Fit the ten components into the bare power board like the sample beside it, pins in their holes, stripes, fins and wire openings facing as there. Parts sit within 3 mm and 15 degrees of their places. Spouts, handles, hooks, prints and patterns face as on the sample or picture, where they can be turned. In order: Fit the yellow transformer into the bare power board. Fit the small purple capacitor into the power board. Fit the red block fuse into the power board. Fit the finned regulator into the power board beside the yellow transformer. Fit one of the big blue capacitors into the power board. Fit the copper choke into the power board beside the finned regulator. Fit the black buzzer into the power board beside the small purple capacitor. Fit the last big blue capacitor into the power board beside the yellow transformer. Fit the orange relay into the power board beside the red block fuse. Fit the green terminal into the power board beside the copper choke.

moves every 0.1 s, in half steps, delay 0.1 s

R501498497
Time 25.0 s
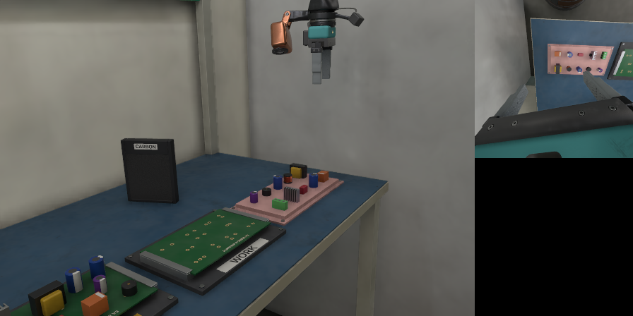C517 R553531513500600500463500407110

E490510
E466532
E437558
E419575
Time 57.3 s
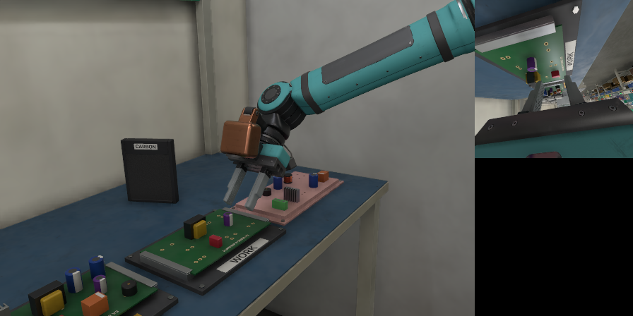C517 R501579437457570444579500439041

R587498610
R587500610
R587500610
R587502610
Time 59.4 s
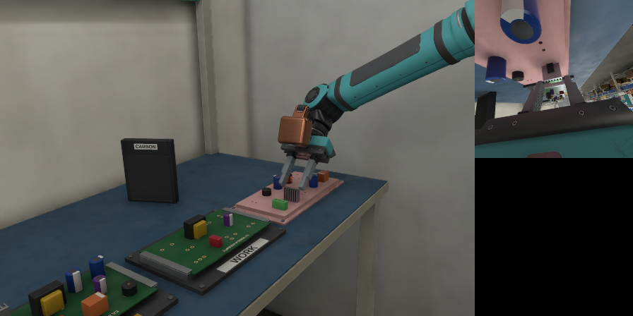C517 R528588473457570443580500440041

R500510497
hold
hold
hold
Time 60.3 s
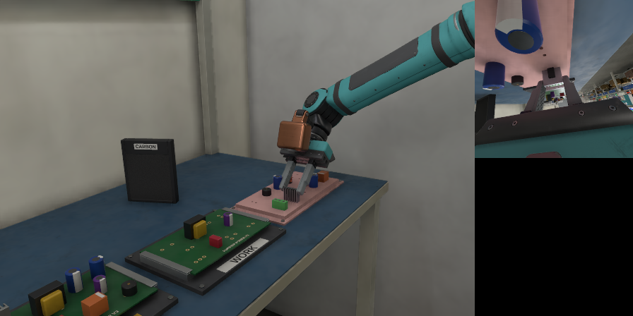C517 R528589473457570443580500440035

R502490499
R502476499
R495450494500504500500
R482420483500512500500
R461414465500528500500
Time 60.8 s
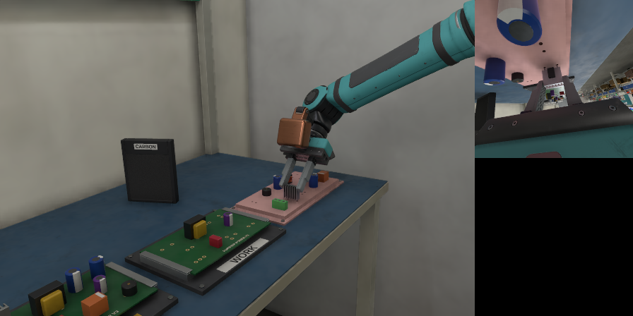C517 R528585473457570444579500439035

R431430442501546502500
R408458423501562502500
R396480412500572503500
R390490407500578503500
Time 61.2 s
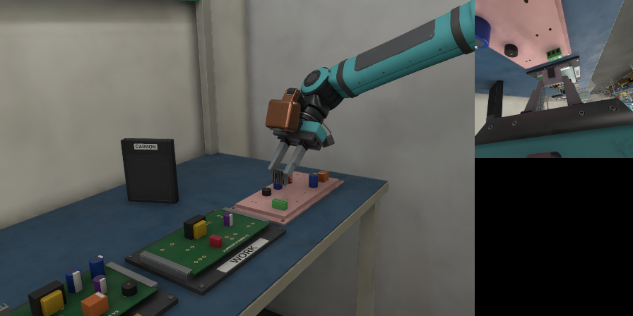C517 R517575464445571456562500421035

R391494408500580503500
R395496412501576503500
R405498421499568502500
R415496429499562502500
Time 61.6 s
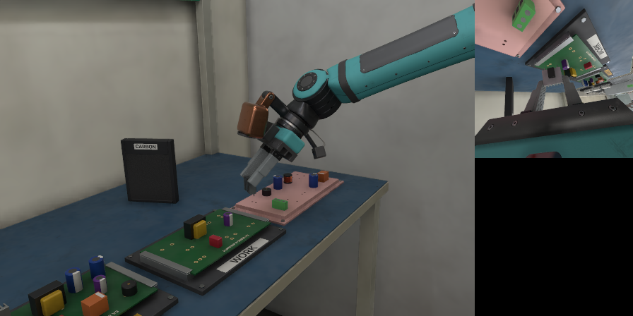C517 R499575450432571483524500403035

R427494437500554502500
R434494443502548502500
R441494448502542504500
R444496452500538502500
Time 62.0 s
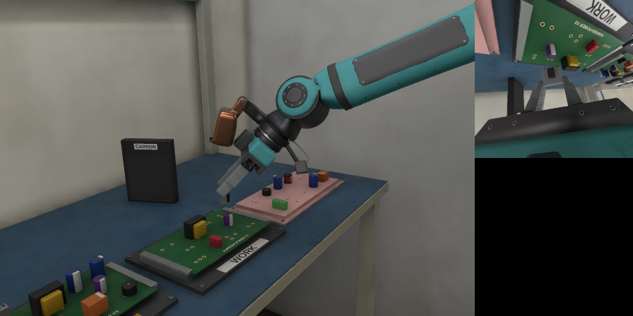C517 R487574440430571505493500400035

R448496455500536502500
R447496455500538502500
R446496456500538502500
R442500451500542502500
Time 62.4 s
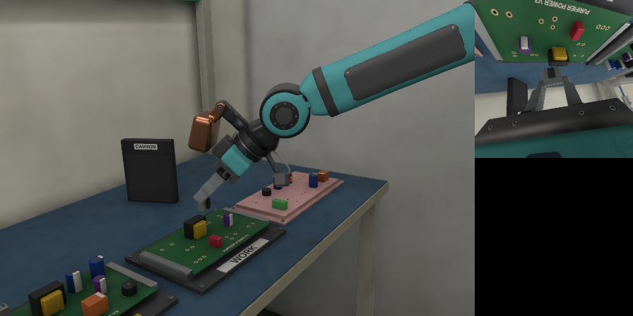C517 R478574433432571519473500404035

R435502447501548502500
R434510443501550502500
R441526452501544502500
R456540465501532502500
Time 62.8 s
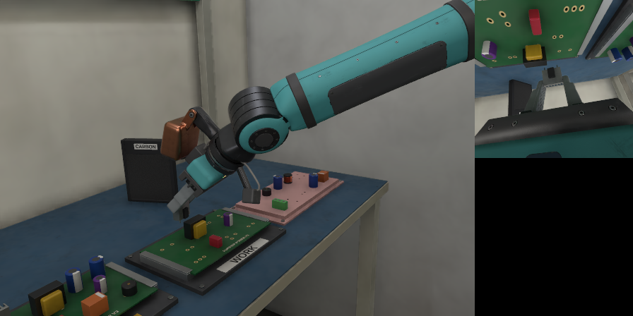C517 R468576424439571536450500414035

R476544480499520503500
R490534490
hold
hold
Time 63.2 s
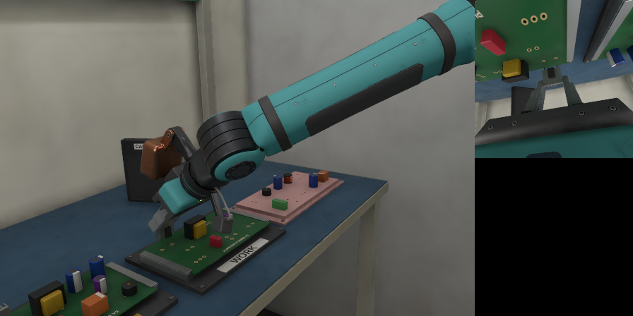C517 R463583420443570543440500420035

R501500502
hold
hold
hold
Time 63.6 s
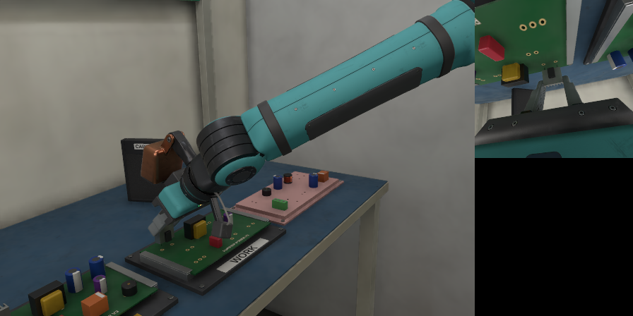C517 R463583420443570542440499420035

hold
hold
R504496502
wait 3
R501502502499500498500
R503506500
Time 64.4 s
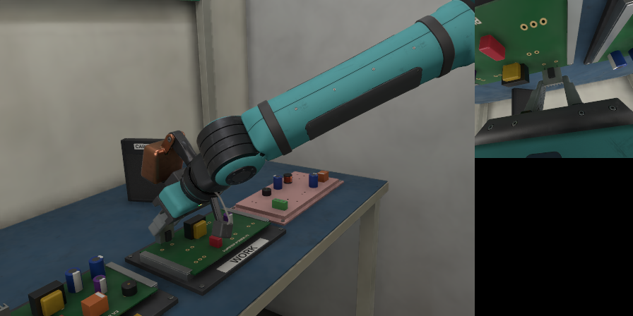C517 R464583421443570542440499420035

R501512502
R503516500
R503516500500498500500
R503514500
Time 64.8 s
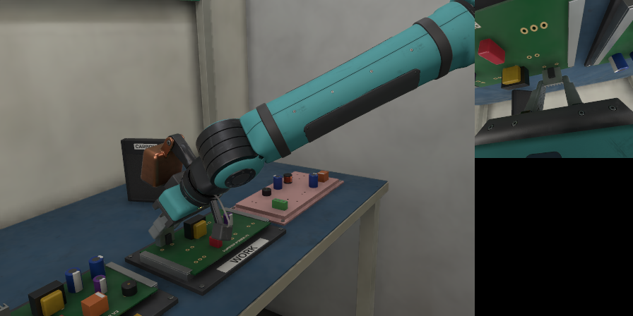C517 R463586421443571542440500420035

hold
hold
hold
R503500500500500500510
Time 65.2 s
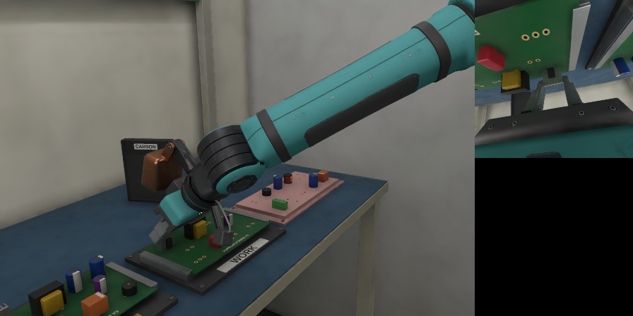C517 R463587421443571542441500420035

R503500500500500500504
hold
hold
R501490502
R501478502
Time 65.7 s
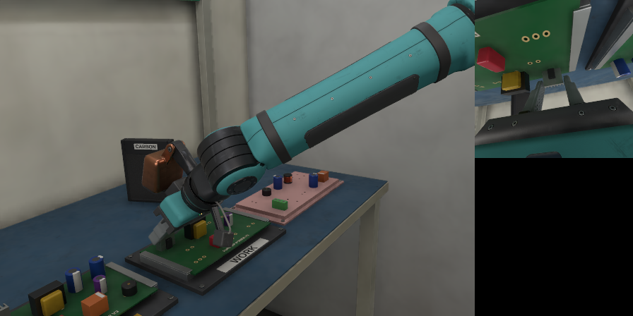C517 R464587421443571542441500420039

R505452506
R511424512500496500500
R527410530500488500500
R547418555500478500500
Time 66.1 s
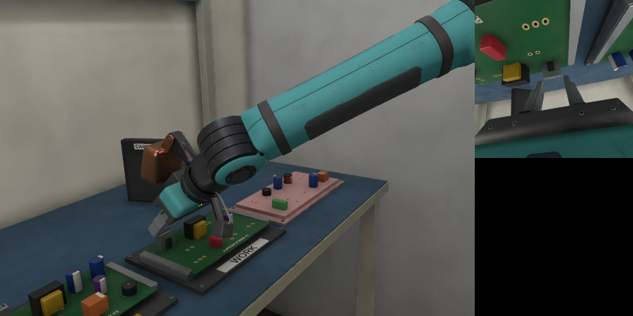C517 R464580421443571541441500419039

R565442579498470501500
R579466594498464501500
R582484598501462502500
R579492594501464502500
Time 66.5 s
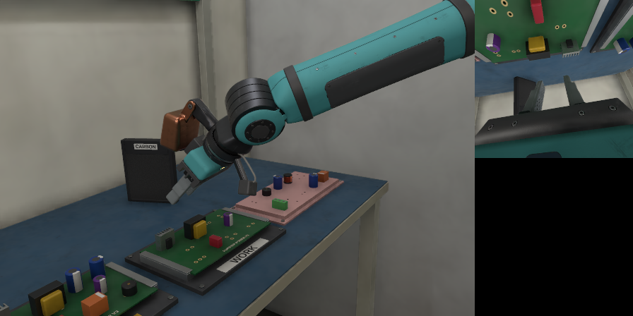C517 R474571434437571531456499410039

R574496589501466502500
R571496586501466502500
R572498585501466502500
R573496585502466501500
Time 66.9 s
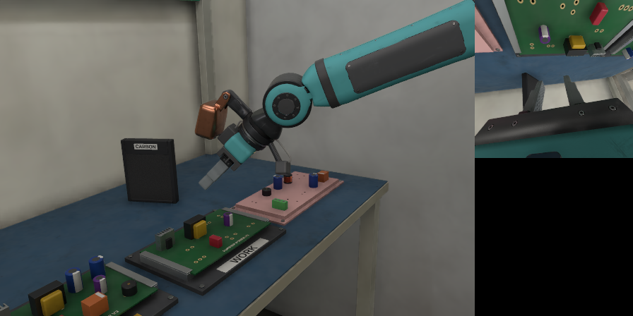C517 R486571448431571518474499403039

R575496587502464500500
R577496593502462500500
R581496597500460502500
R586496600500458502500
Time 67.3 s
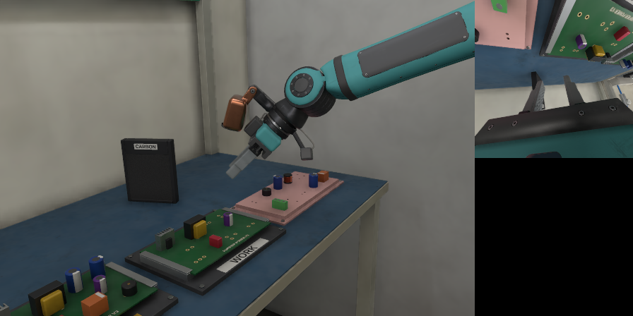C517 R498571463429571504494500400039

R586496601500458502500
R586496602500458502500
R586498601500458500500
R585504601500460500500
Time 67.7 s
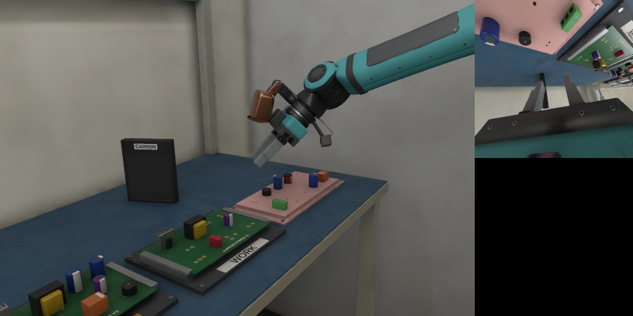C517 R512571479429570488517500401039

R583514596500462500500
R567532577502470501500
R548550553502478501500
R528554527501486498500
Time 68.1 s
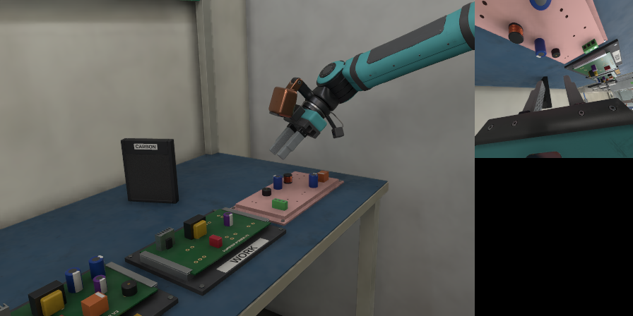C517 R524574494432569474536500407039

R515546512
R506528502
hold
hold
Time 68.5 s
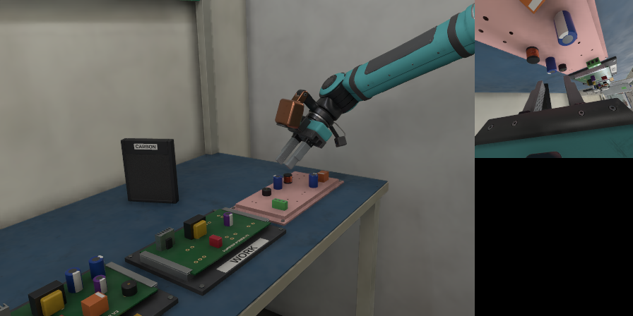C517 R527581497434569471540500408039

hold
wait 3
R500498496
hold
hold
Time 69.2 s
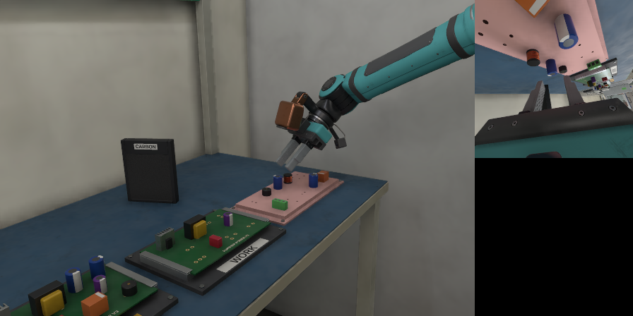C517 R526581497434570471540500408039

hold
R495500496
R490506493
R482514490502502501500
R478520490
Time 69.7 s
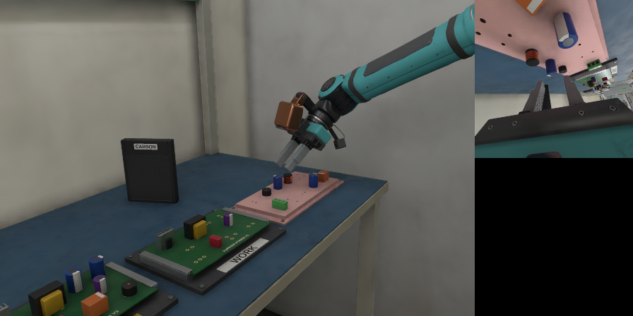C517 R525582496434570471540500408039

R479526489
R483528493500502500500
R492526494
R497518497
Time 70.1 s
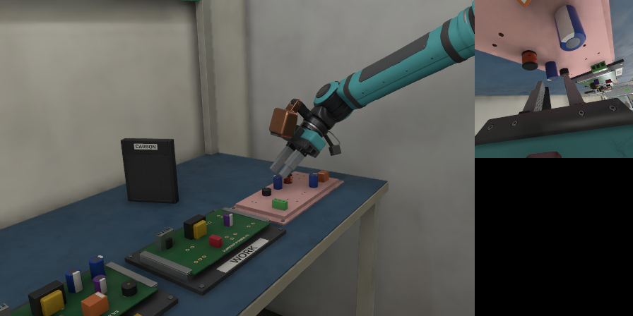C517 R522587495434570472539500408039

R499510497
hold
hold
hold
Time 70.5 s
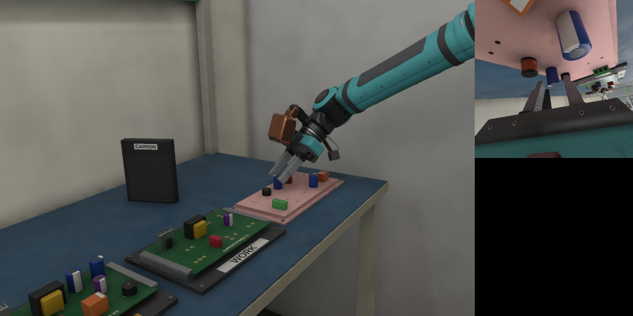C517 R522589495434570472538500408039

R502498496500500500493
hold
hold
R501496498500500500493
hold
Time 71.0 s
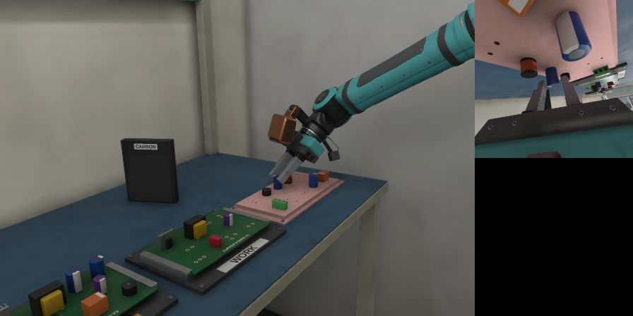C517 R522589495434570472538500408025

R501496498500500500493
hold
R501498498502500501493
R501496498
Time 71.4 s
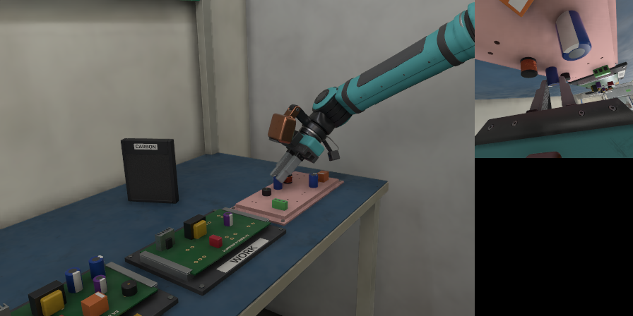C517 R522589495434570472538500408022

R501482498
R498468495500504500500
R485452479500520500500
R471448460500540500500
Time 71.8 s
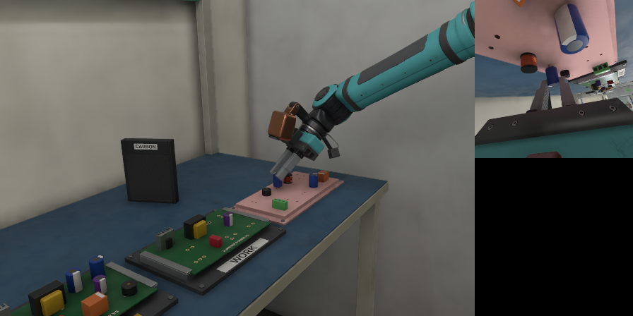C517 R521585494433570474536500407022

R453454439500560500500
R445466428500574500500
R444478430500574502500
R451486436502568502500
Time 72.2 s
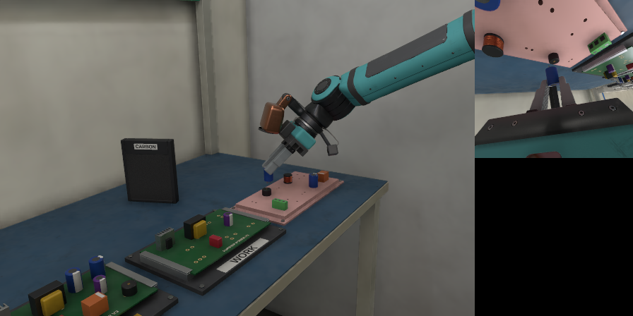C517 R513580484429571499501499400022

R459490444502560502500
R464492451502550502500
R468492457500544502500
R470494462500538502500
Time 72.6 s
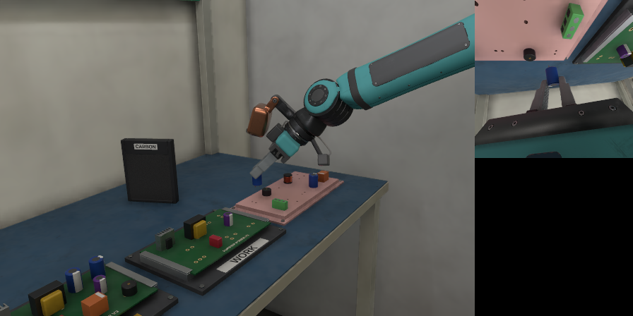C517 R507579476432570521471500404022

R472496465501536502500
R475496467501534502500
R474498465501534502500
R475498466498536501500
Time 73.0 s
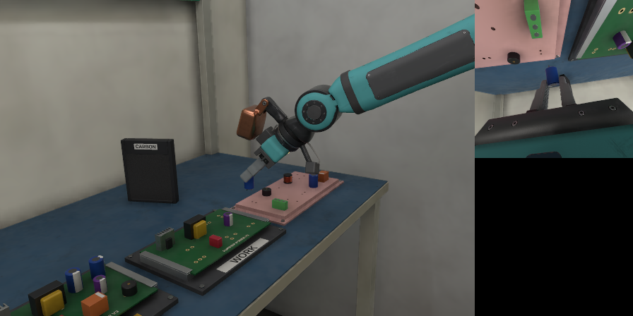C517 R502579471437570534453500412022

R471498463500540500500
R468498459500546500500
R463498453501552502500
R457500445501562502500
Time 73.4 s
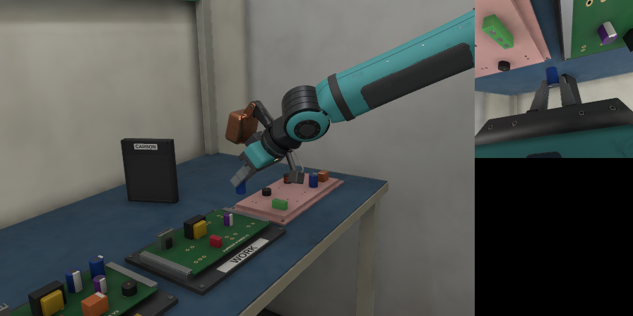C517 R497579464447570548433500425022

R454504439501566501500
R456508442501562501500
R464512452502552501500
R477516466502536501500
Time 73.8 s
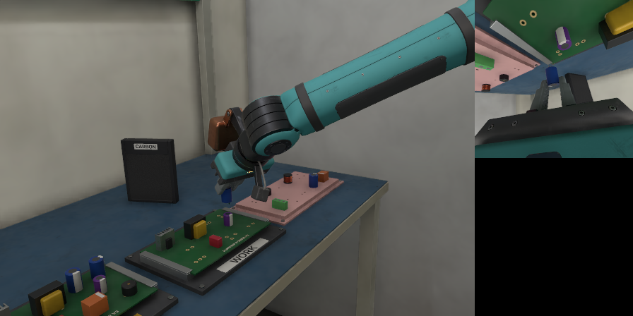C517 R490580455466570563412500452022

R488516480500522500500
hold
hold
hold
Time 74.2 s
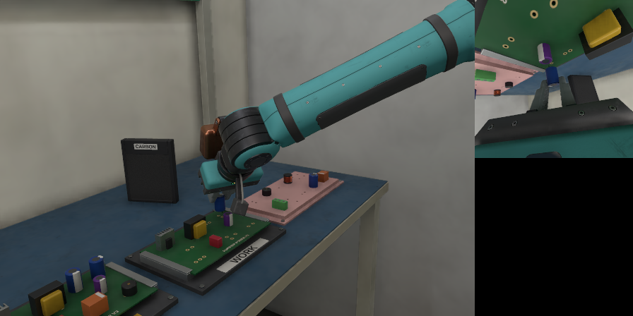C517 R488583452472570566408500461022

hold
hold
hold
R503498503
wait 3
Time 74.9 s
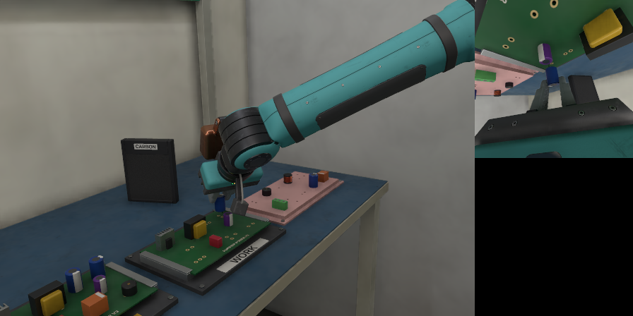C517 R488583453472570566408500461022

hold
R502498501507502503500
R502500501514504504500
R502504501514504504500
R502508501
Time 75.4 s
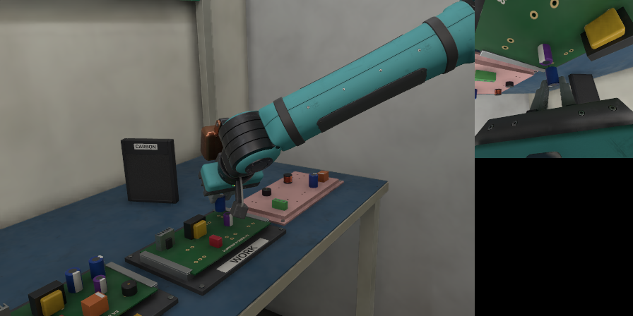C517 R488583453472566570407501462022

R502512501
R502516501
R502514501
R502514501
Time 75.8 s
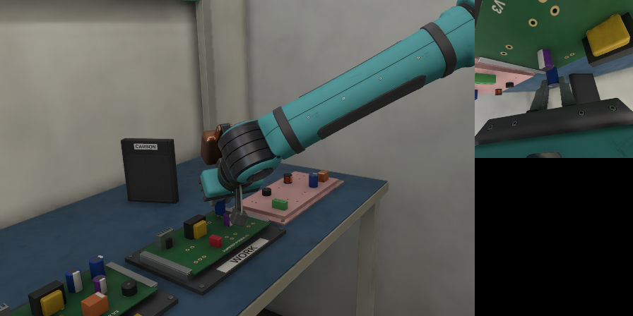C517 R488585453472564571407501463022

R502516501
hold
hold
R501506503
R501498503
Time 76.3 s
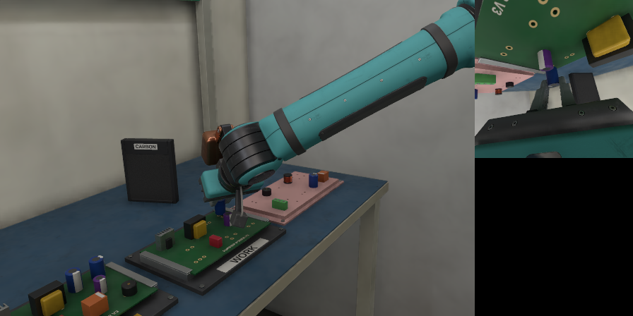C517 R488585453472563572407501463022

R501490503
R502484501
R504482501
hold
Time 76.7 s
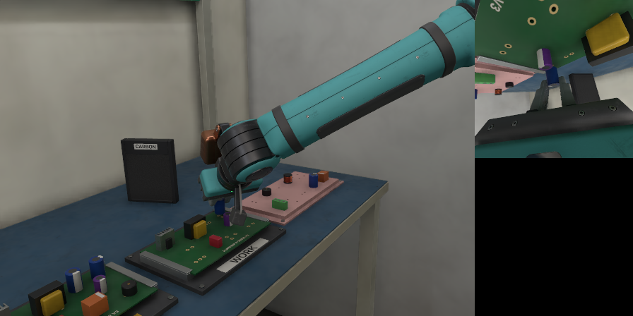C517 R488584453472565571407501463022

hold
hold
hold
R503502499
R503506499
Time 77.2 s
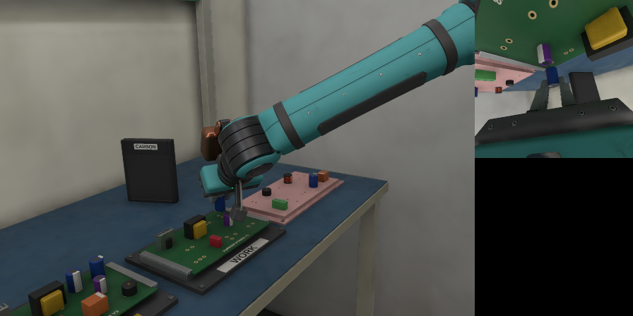C517 R488583453472565571407501463022

R500512500500498500500
R502516501
R502516501
R502514501
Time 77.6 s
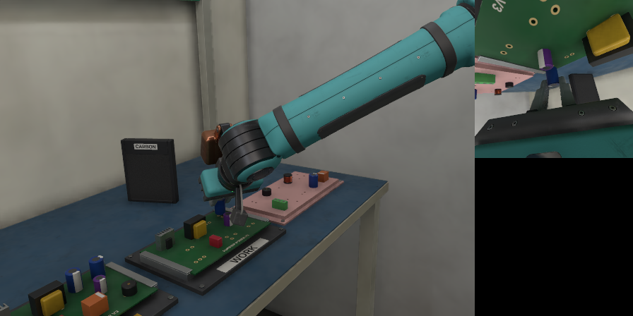C517 R488585453471564571408501462022

R502514501
hold
R502516501
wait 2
R502506501
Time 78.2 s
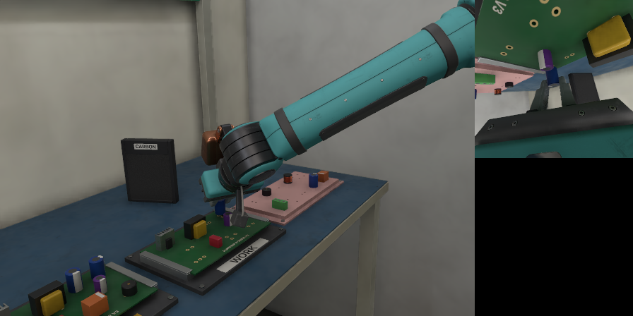C517 R488585453471563572408501462022

R502496501
R502490501
R502484501
R504482502
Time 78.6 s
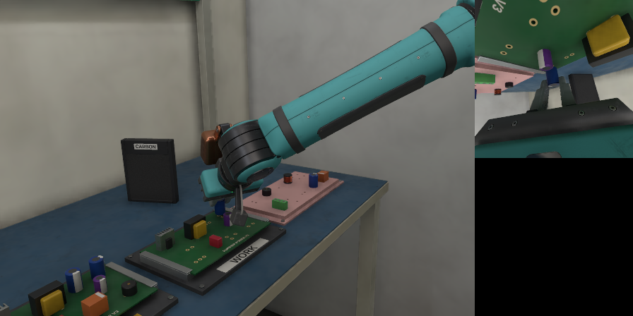C517 R488584453472565571408501462022

hold
hold
hold
hold
R503500499494500498500
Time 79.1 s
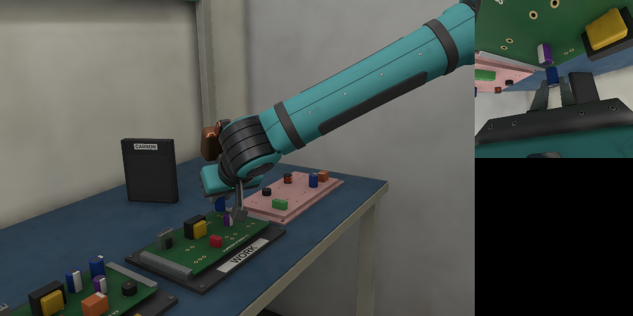C517 R488583453472565571408501462022

R501504498488500497500
R501508498488500497500
R500508500
R502510501
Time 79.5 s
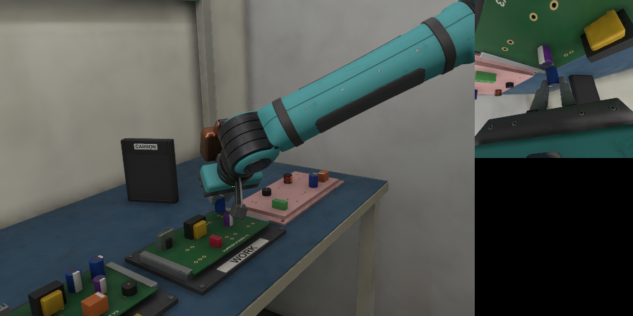C517 R488584453473569567408501462022

R502512501
R503512499
R503510499
hold
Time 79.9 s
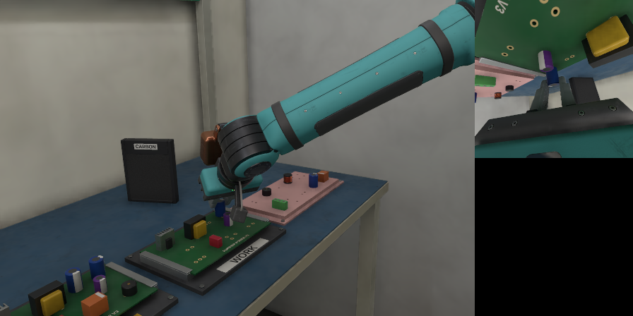C517 R488586453473569567408501462022

R502502501
hold
hold
R502500501498500499510
R502500501498500499507
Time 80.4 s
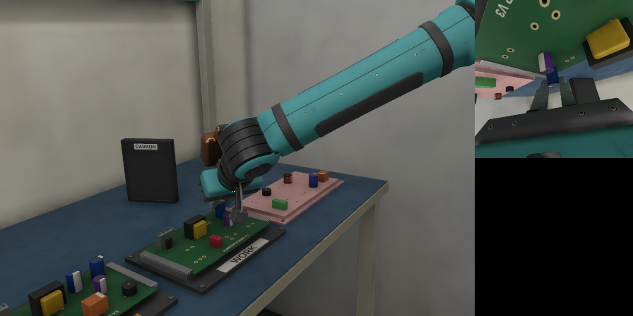C517 R488586453473569567408500462023

hold
hold
R502490501
R502476501
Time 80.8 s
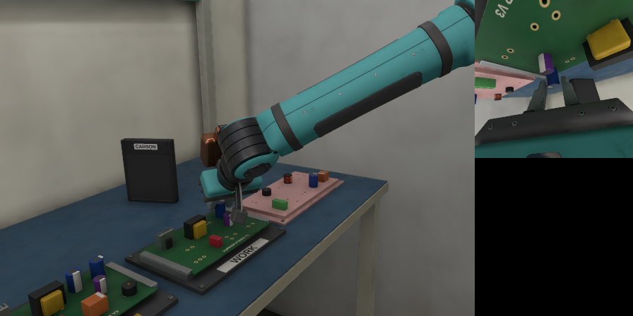C517 R488587453473570566408501462029

R507454505502498501500
R512426512502494501500
R530418532500482500500
R554432558500466500500
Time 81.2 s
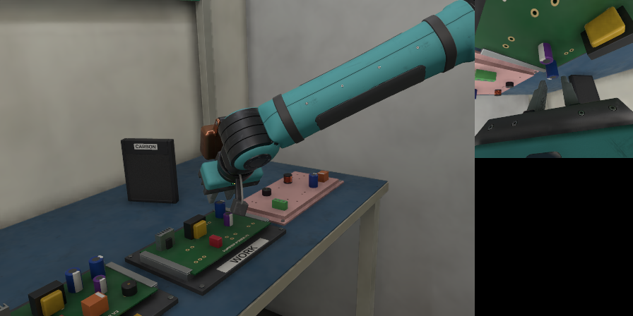C517 R489579454472569566408501460029

R575456582500452500500
R588474597499444502500
R587484595499444502500
R580490587500450503500
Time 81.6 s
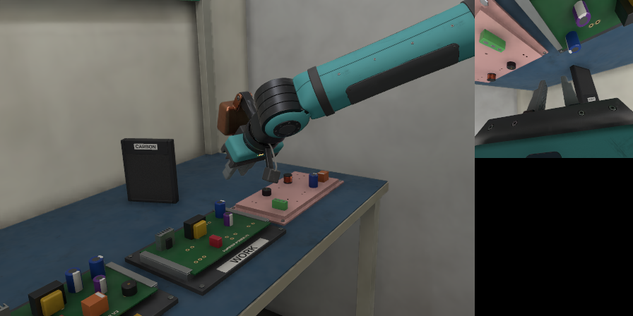C517 R500573466456570556421501438029

R571494577502456501500
R561496566501460501500
R555496561501464499500
R551496557502466499500
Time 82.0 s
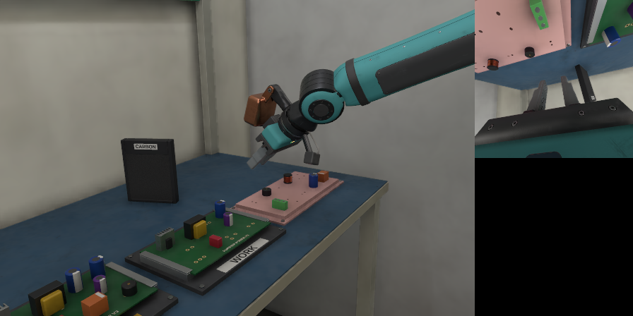C517 R511572479443570543439500420029

R550498555500468500500
R552500554501468502500
R553502554501466502500
R554506557501466502500
